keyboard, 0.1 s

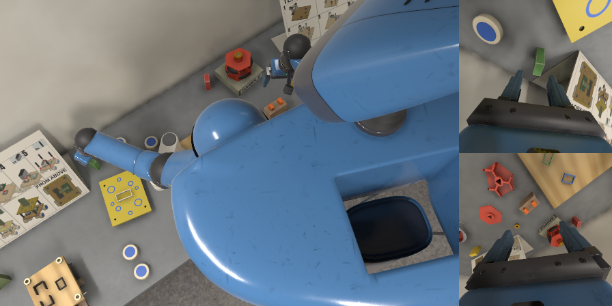R 104 1135 763, -14 97 18, -98 -12 -13, 94. L -575 1303 581, -36 92 17, -42 0 -91, 50. Base. Camera 1400, -5 91 41, 100 5 0

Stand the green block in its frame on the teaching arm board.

L> a3 f12
